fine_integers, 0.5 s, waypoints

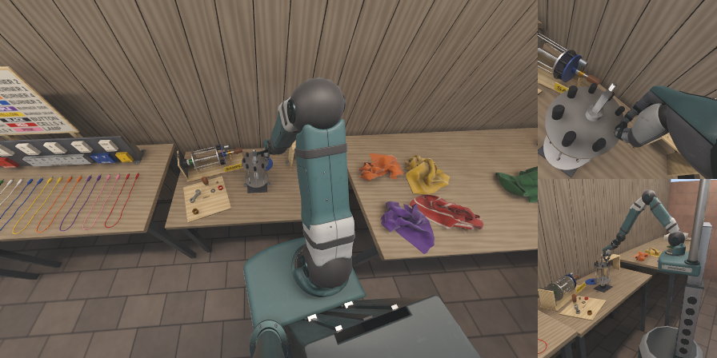R 611 4 247, 6 10 -99, 98 -17 5, 2, tips 16 33 124, 16 57 126, 7 45 63. Camera 9 154 926, 56 -15 -82, -26 -96 0
61120,396,24715,-23666,-20037,-1789,235,1621,3345,12405,1591,5684,12564,657,4476,6303

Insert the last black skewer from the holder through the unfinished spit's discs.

61156,397,23634,-23683,-20032,-1778,0,1622,3645,12305,1591,5384,12464,652,4467,6364
